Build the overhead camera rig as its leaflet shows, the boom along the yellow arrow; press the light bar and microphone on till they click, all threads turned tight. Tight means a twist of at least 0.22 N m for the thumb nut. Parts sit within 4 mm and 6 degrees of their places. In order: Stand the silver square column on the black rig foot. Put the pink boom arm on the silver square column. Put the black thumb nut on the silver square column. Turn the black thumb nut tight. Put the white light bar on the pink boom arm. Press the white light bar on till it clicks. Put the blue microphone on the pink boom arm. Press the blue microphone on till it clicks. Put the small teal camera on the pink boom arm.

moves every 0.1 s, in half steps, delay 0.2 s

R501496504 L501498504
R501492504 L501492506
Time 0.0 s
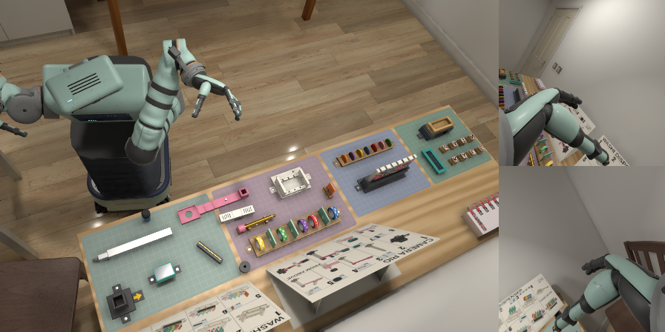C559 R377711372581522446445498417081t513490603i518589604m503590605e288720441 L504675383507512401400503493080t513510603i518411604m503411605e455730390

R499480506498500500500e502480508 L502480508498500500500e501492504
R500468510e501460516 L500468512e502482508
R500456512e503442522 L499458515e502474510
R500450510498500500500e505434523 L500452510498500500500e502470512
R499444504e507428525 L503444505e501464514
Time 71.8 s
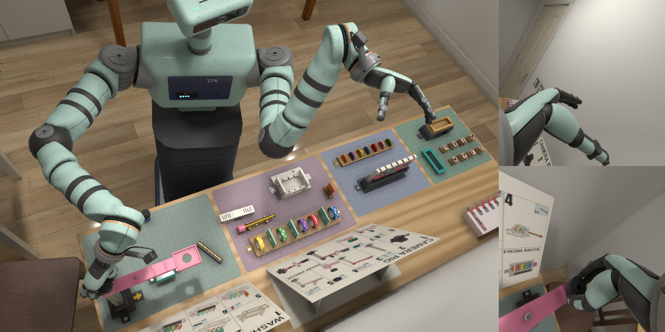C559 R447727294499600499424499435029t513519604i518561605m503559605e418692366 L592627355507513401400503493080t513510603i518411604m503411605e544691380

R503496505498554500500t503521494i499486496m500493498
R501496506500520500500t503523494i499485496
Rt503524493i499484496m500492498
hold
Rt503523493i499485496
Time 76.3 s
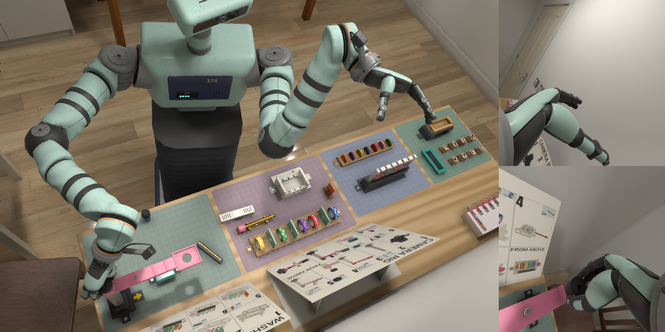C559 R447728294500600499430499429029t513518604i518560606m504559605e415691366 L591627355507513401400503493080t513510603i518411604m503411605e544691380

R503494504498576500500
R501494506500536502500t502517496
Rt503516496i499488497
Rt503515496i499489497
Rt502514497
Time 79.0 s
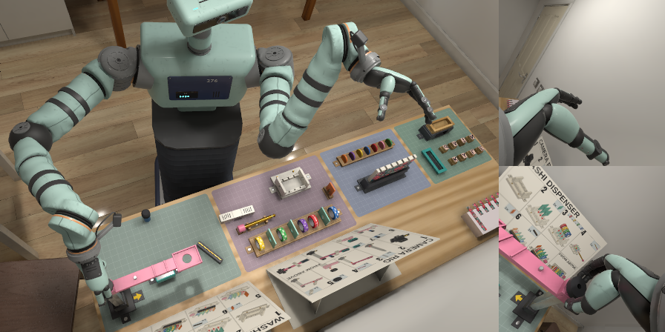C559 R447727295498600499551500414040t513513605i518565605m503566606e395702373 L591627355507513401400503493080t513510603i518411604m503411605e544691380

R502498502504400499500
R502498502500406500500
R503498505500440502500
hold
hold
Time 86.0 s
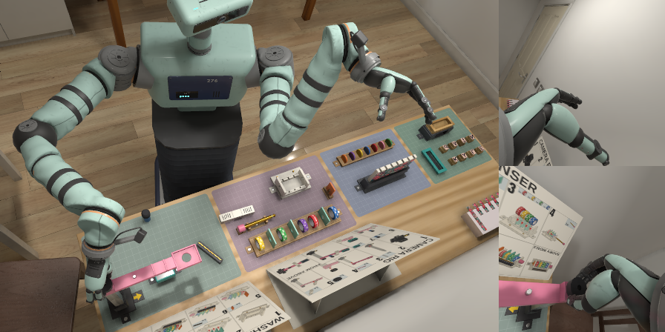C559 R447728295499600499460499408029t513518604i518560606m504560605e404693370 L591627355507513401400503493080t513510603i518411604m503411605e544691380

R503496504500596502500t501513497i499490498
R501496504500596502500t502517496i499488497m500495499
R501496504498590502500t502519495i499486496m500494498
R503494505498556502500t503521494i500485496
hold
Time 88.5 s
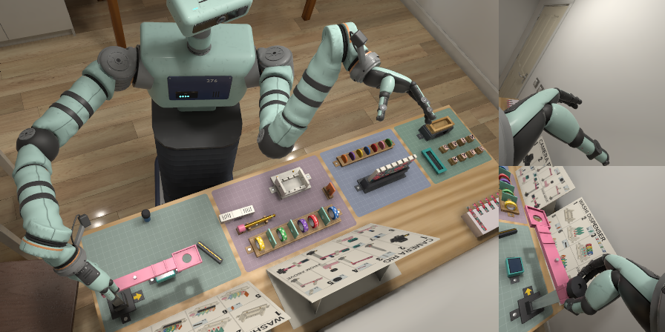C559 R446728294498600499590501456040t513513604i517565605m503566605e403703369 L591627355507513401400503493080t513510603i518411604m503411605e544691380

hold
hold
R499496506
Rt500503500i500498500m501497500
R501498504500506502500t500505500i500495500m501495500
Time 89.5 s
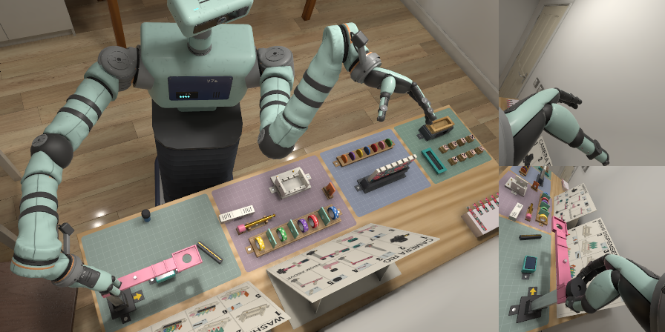C559 R447728294498600500592502461032t512516605i518561605m504561606e405703368 L592627355507513401400503493080t513510603i518411604m503411605e544691380

R501496504498594498500t504533487i499480493m500488495
R503496504498596498500t504531488m500488496
R503496504498596498500t504532487i499479493m501486495
R503496504498596498500t504530488m501487496
R501496504498594498500t504528489i499481494
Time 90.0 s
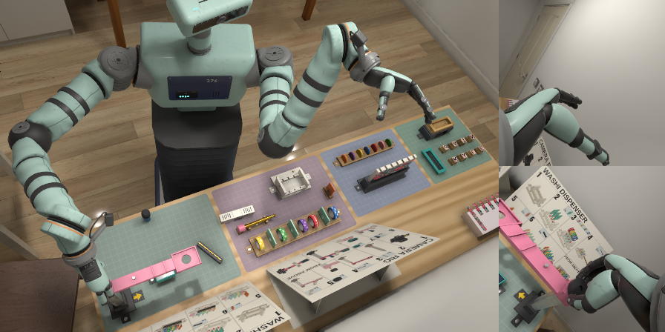C559 R447728295498600500531500405027t513520604i518559605m503561605e395699374 L591627355507512401400503493080t513510603i518411604m503411605e544691380

R500496502498596498500t503525492i499484496m500489497
R500496502498596500500t503521494i500486497m500491498
R501496504498596500500t502518495i499488497m500492498
R501496504500596500500t501515496i500489497m500493498e589472475
R501496504500596500500t501512497i499491498m500494498
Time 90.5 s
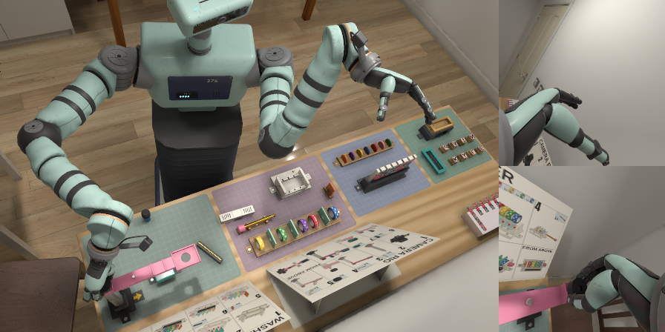C559 R447728294499600499444499417028t513520604i518560605m503561606e408692368 L592627355507513401400503493080t513510603i518411604m503411605e544691380

R501496506498596502500m501493498
R501496506498590502500t501516496i499489497m501492497
R504494507500556500500t501520494i499486496m500491497
Rt502522494
R500496508500502500500t502523493i499485496m500490497
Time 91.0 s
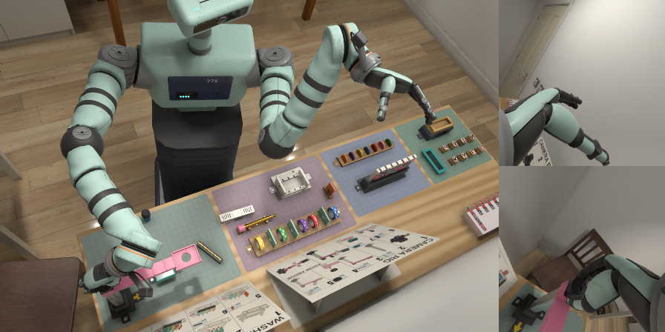C559 R447728294499600499402498481028t513519604i518559605m504560605e433688365 L592627355507513401400503493080t513510603i518411604m503411605e543691380

hold
Rt501517495i499489497m501493498
R501496506500492500500t500506499i500496499m500498499
R501496506500478500500t499500500i500501500m500501500
R499498506502446500500t500499500i500501500m500501500
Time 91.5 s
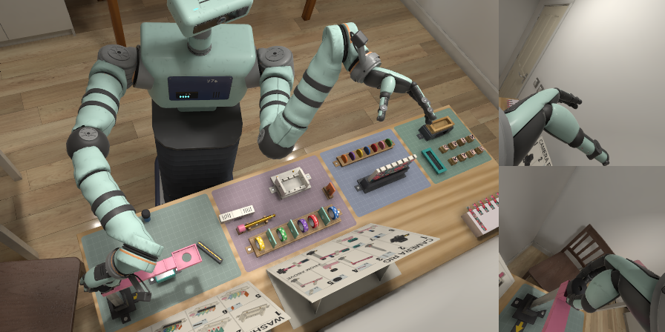C559 R447728294498600499402498480029t514519604i517560605m503561605e432688365 L592627355507513401400503493080t513510603i518411604m503411605e543691380

R499498506502418500500t499498500i500501500m500502500
R499498504502406500500t499497500i500502500m500502500
R498496502502402500500t499496500i500503500m500504500
R498496502502402502500m500503500
R501498504502402500500
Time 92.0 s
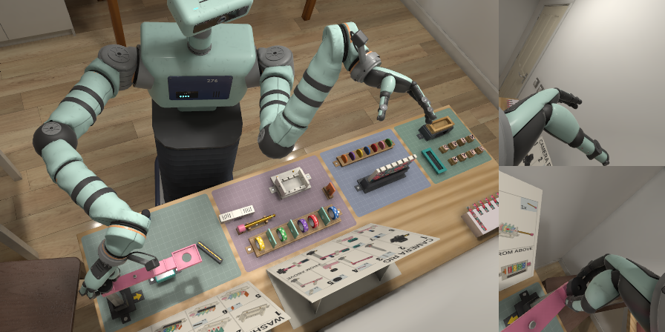C559 R447728295498600499440498420036t514516604i518564605m503564606e409691368 L591627356507512401400503493080t513510603i518411604m503411605e543691380

R501498504502402500500t499499500
R500496502502402500500
R500496502502402500500
R498498502502402500500
R498498500502402498500
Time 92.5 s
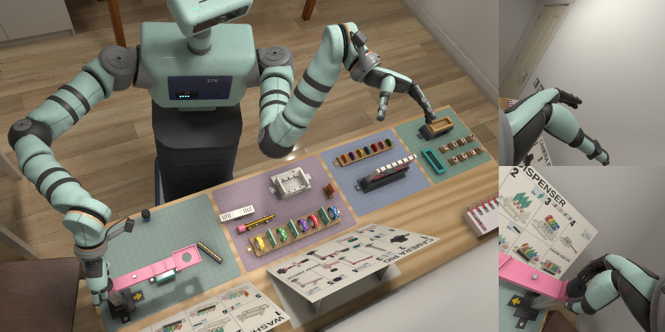C559 R447728295497600499528500404040t513514604i518565605m503566606e395698374 L591627355507512401400503493080t513510603i518411604m503411605e544691380

R500498500502410498500
R502498502500444498500
hold
hold
R501494504500500500500
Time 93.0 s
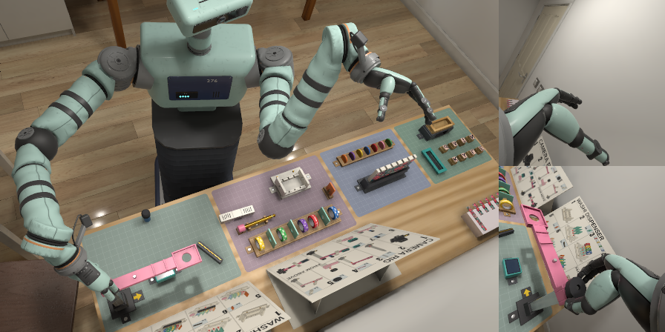C559 R447728294499600499579500439040t513513604i518565605m503566606e398703372 L591627355507513401400503493080t513510603i518411604m503411605e544691380

R501496504
Rt500503500i500497500m500497500
R500498502500506500500t500505500i500495500m500494500
R500496502500514500500t500505500
R501496504500526500500t500505500i500495500m500495500
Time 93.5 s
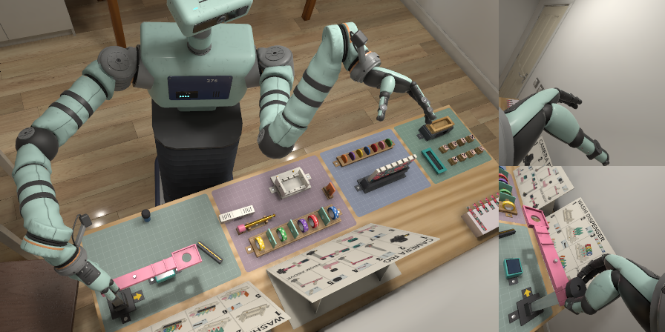C559 R447728294499600499578500438035t513515604i518563605m503563606e398703372 L591627355507513401400503493080t513510603i518411604m503411605e544691380

R501496504500542500500i500497499m500498499
R501496504498564500500t502516497i500490498m501495498
R503496504498580500500t504527491i499483495m501492497
R501496504498588500500t505532487i499479493m501490496
R503496504498592498500t504530489i499480494
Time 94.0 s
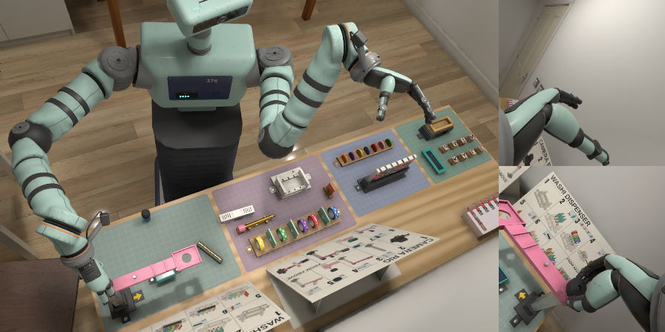C559 R447728295498600499540500408029t512519604i518560605m504560605e394699374 L591627355507512401400503493080t513510603i518411604m503411605e544691380

R502494502498592498500m500488496
R502494502500592500500t504527491m500489497
R503496504500592500500t504523493i498484496m500491498
R501496504498592500500t504518495i498487497m500493498e578470473
R501496504498590500500t503514497i498490498m501495499
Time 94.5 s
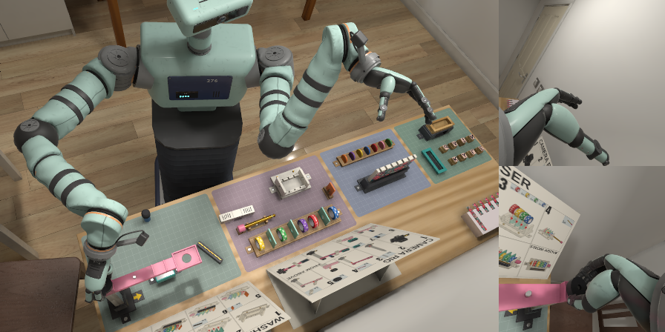C559 R447728294499600500455499411028t512519604i519560605m503560605e405692369 L591627355507513401400503493080t513510603i518411604m503411605e544691380

R501496504498590500500t502510498i499492498m501496499
R503496504500592500500t502508498i499493498
R503496504500586500500t502509498
R503494505500552502500t502514497i499491498m500495499
R502494508500518502500t503521495i499487497m500493498
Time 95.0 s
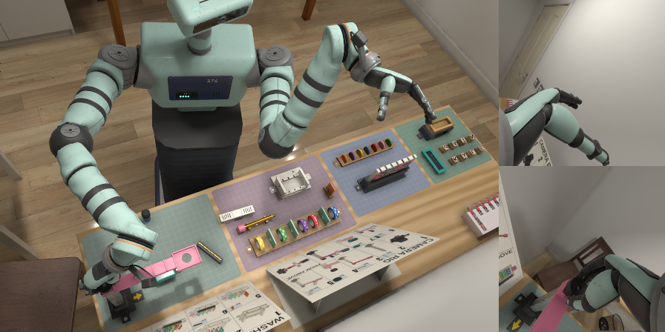C559 R447728294499600499403499474030t513518604i518560605m504559605e430687365 L592627355507513401400503493080t513510603i518411604m503411605e544691380

Rt503525492i499484495m500491497
Rt503524493
Rt502521494i499485496m501492497
R501496504500494500500t501510498i500493499m500496499
R501496504500486500500t500500499i500501500m500501500
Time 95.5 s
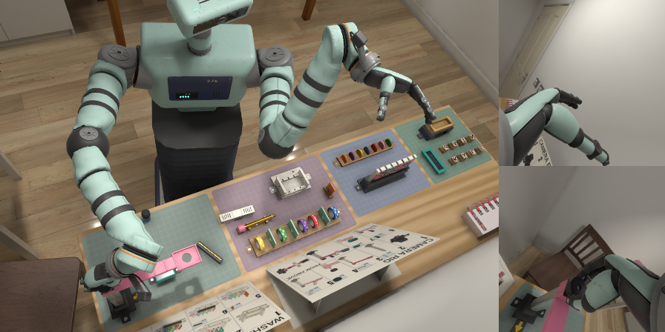C559 R447728294498600499402498482028t513519605i518560605m503559605e433687365 L591627355507513401400503493080t513510603i518411604m503411605e543691380

R501496504500462500500t500499500i500501500
R499498504502428500500t499499500i500502500m500502500
R499496504502408500500t499498500i500501500m500502500
R499496504502404500500t499497500i500502500m500504500
R499496504502402500500t500496500i500503500
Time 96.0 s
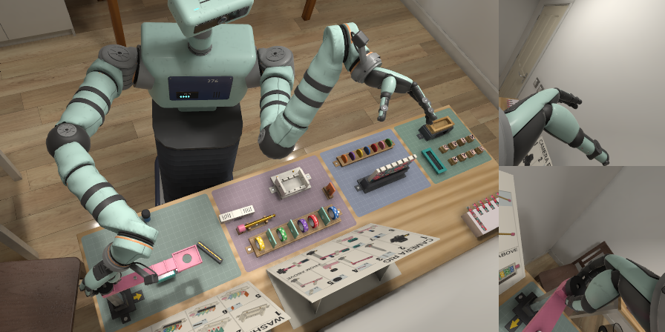C559 R447728294498600500422498437033t513517604i518563605m503562606e416688366 L592627355507512401400503493080t513510603i518411604m503411605e544691380

R501498504502402500500t500497500i500503500
R500498502502402500500m500502500
R500496502502402498500i500499500
R500496502502402498500
R498498502502404500500m501500500
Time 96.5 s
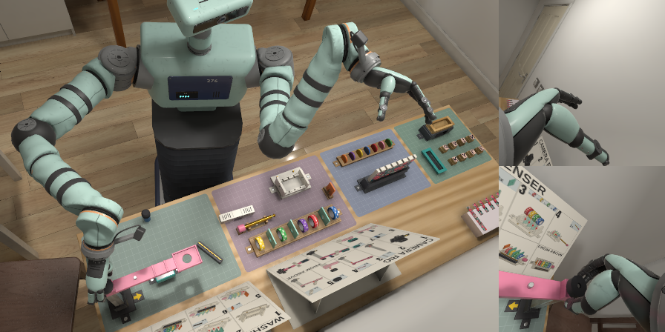C559 R447728295498600500504500400040t513513604i518567605m503566606e397696373 L591627355507513401400503493080t513510603i518411604m503411605e544691380

R498498500502404500500
R500498502502404498500
R502498502500428498500
R502498502500468498500
R503496504500492500500
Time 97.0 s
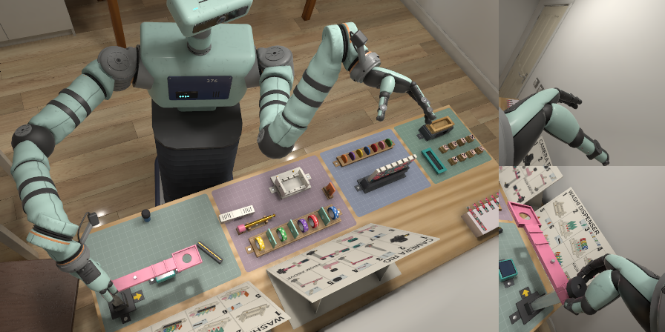C559 R447728294498600499577500437040t513513604i518565605m504566606e398703372 L591627355507513401400503493080t513510603i518411604m503411605e544691380

hold
Rt499501500i500499500m500499500
R501496504500504500500t499505500i500495500m500494500
R500498502500510500500i500495500
R500498502500522500500t500505500i500494500m500494500
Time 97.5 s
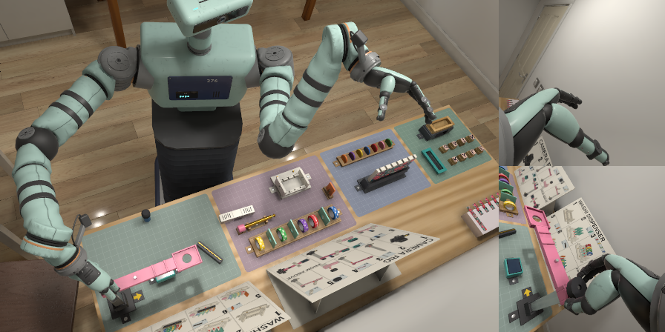C559 R447728295499600499579500439037t513514604i518564606m504564606e398703372 L591627355507512401400503493080t513510603i518411604m503411605e544691380

R501496504500534500500t500501500m500499500
R501496504500554500500t502513497i499492498m500495498
R501496504498576500500t503526492i499485495m500491496
R501496504498588500500t505533488i499480493m500488496
R503496504498590498500t504530489m500489496
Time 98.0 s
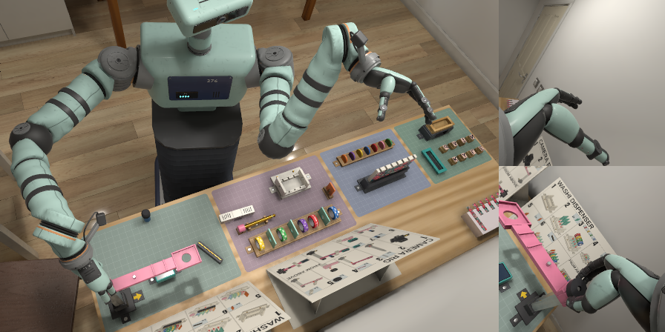C559 R447728295498600500546500411029t512518604i518559605m503560605e394700374 L591627355507513401400503493080t513510603i518411604m503411605e544691380

R502494502498590498500t504530489m501488496
R500494502498592500500t504527490i499482494
R503496504498592500500t504524492i499484495m501490497
R503496504498592500500t503521494i498486496m500491498e571470477
R501496504500592500500t503518496i498488497m500492498
